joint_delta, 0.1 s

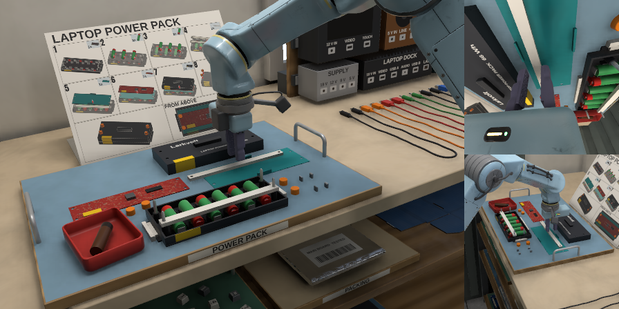R joints -11 34 14 85 -29 73 -83, 585 187 51, -1 -1 -100, -100 1 1, 22. Torso joints 399. Base. Camera -128 553 416, 82 -40 -42, -47 -88 -6

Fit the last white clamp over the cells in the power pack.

R504507502513509476507499 B500500500
